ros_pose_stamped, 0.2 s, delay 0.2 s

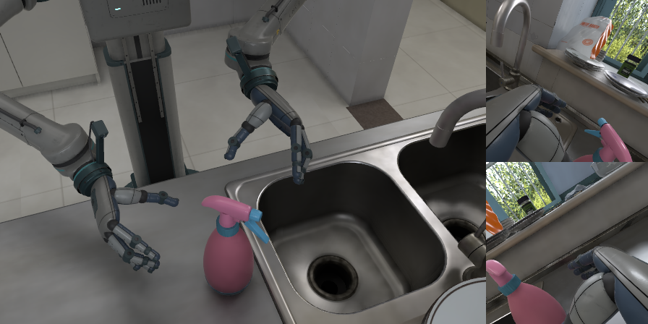R 716 -95 120, 44 83 -35, 88 -47 0, 93, tips 15 -10 122, 21 103 119, 4 105 123, -13 105 119, -28 102 98. L 715 81 212, 63 -62 -47, -70 -71 -1, 93, tips 15 10 122, 21 -103 119, 4 -105 123, -13 -106 119, -28 -102 98. Camera 1151 -126 713, -65 25 -72, 35 94 1
right_pose: {position: {x: 0.7157, y: -0.0948, z: 0.1199}, orientation: {x: -0.704, y: -0.423, z: -0.490, w: 0.293}}
right_gripper: {position: 0.0931}
right_thumb: {thumb_x: 0.0149, thumb_y: -0.0098, thumb_z: 0.1220}
right_index: {index_x: 0.0213, index_y: 0.1034, index_z: 0.1190}
right_middle: {middle_x: 0.0040, middle_y: 0.1051, middle_z: 0.1229}
right_ring: {ring_x: -0.0125, ring_y: 0.1054, ring_z: 0.1194}
right_little: {little_x: -0.0284, little_y: 0.1015, little_z: 0.0984}
left_pose: {position: {x: 0.7151, y: 0.0809, z: 0.2119}, orientation: {x: 0.793, y: -0.327, z: 0.478, w: 0.192}}
left_gripper: {position: 0.0931}
left_thumb: {thumb_x: 0.0150, thumb_y: 0.0097, thumb_z: 0.1220}
left_index: {index_x: 0.0213, index_y: -0.1034, index_z: 0.1190}
left_middle: {middle_x: 0.0040, middle_y: -0.1050, middle_z: 0.1229}
left_ring: {ring_x: -0.0126, ring_y: -0.1056, ring_z: 0.1194}
left_little: {little_x: -0.0283, little_y: -0.1015, little_z: 0.0984}

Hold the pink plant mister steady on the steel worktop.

right_pose: {position: {x: 0.7479, y: -0.0338, z: 0.0969}, orientation: {x: -0.704, y: -0.423, z: -0.490, w: 0.293}}
right_thumb: {thumb_x: 0.0148, thumb_y: -0.0097, thumb_z: 0.1220}
right_index: {index_x: 0.0213, index_y: 0.1034, index_z: 0.1191}
right_ring: {ring_x: -0.0126, ring_y: 0.1053, ring_z: 0.1195}
left_pose: {position: {x: 0.7153, y: 0.0813, z: 0.2117}, orientation: {x: 0.793, y: -0.327, z: 0.478, w: 0.192}}
